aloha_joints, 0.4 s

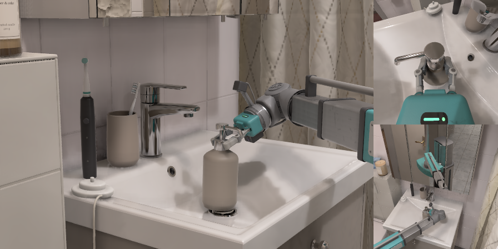R joints 69 126 104 66 -104 84, 450 -556 56, 74 55 -40, 59 -80 0, 32. Torso joints 562. Camera 483 694 353, 4 -98 -20, -100 -4 0
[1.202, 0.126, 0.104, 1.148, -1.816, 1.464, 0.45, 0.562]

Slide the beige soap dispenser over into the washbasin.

[1.177, 0.134, 0.112, 1.138, -1.793, 1.473, 0.00, 0.560]
